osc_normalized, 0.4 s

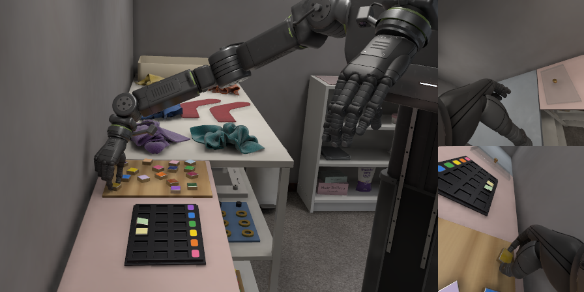R 419 -575 23, 0 0 -100, 87 50 0, 13, tips 12 21 105, 12 57 106, 5 36 62, -9 34 55, -18 33 50. L 464 122 360, 0 0 -100, -100 0 0, 81, tips 13 10 103, 18 -89 104, 3 -90 105, -11 -90 102, -24 -88 86. Base. Camera 967 425 519, -64 -70 -32, -75 66 5

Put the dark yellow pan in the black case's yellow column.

[0.002, 0.054, 0.106, 0.003, -0.012, 0.028, 1.00, 0.002, 0.063, -0.014, 0.009, -0.065, -0.018, 0.000, 0.000, -0.023, 0.000, 0.000, -0.015, 0.004, -0.001, -0.010, 0.000, 0.000, 0.000, 0.000, 0.000, 0.000, -1.00, 0.000, 0.000, 0.000, 0.000, 0.000, 0.000, 0.000, 0.000, 0.000, 0.000, 0.000, 0.000, 0.000, 0.000, 0.000, 0.000, 0.000, 0.000]
